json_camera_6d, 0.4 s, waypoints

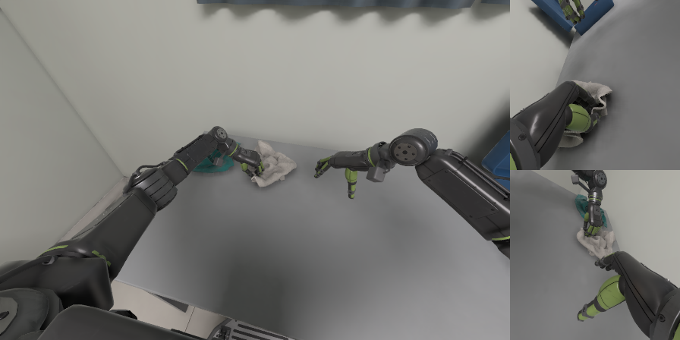R 239 42 566, -1 70 71, -68 -53 51, 96, tips 15 -12 123, 20 102 125, 4 106 125, -13 107 122, -28 105 102. L -4 26 767, 15 70 70, -99 7 15, 0, tips 15 -44 122, 20 -58 125, 4 -55 123, -12 -54 122, -28 -54 109. Base. Head 13 45. Camera 1339, 0 -70 -71
{"right": {"position": [0.239, 0.042, 0.566], "rotation": [-0.737, 0.475, -0.480, -0.676, -0.528, 0.514], "gripper": 0.096, "thumb": [0.015, -0.012, 0.123], "index": [0.020, 0.102, 0.125], "middle": [0.004, 0.106, 0.125], "ring": [-0.013, 0.107, 0.122], "little": [-0.028, 0.105, 0.102]}, "left": {"position": [-0.004, 0.026, 0.767], "rotation": [-0.054, 0.712, -0.700, -0.987, 0.070, 0.147], "gripper": 0.000, "thumb": [0.015, -0.044, 0.122], "index": [0.020, -0.058, 0.125], "middle": [0.004, -0.055, 0.123], "ring": [-0.012, -0.054, 0.122], "little": [-0.028, -0.054, 0.109]}, "base": [0.000, 0.000, 0.000], "head": [0.218, 0.788]}

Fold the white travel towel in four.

{"right": {"position": [0.239, 0.042, 0.567], "rotation": [-0.737, 0.476, -0.480, -0.676, -0.528, 0.515], "gripper": 0.096, "thumb": [0.015, -0.012, 0.123], "index": [0.021, 0.106, 0.124], "middle": [0.004, 0.106, 0.125], "ring": [-0.013, 0.107, 0.122], "little": [-0.028, 0.105, 0.102]}, "left": {"position": [-0.006, 0.022, 0.759], "rotation": [-0.052, 0.707, -0.705, -0.987, 0.069, 0.142], "gripper": 0.000, "thumb": [0.019, -0.065, 0.111], "index": [0.020, -0.041, 0.118], "middle": [0.004, -0.050, 0.122], "ring": [-0.012, -0.052, 0.122], "little": [-0.028, -0.055, 0.109]}, "base": [0.000, 0.000, 0.000], "head": [0.215, 0.788]}
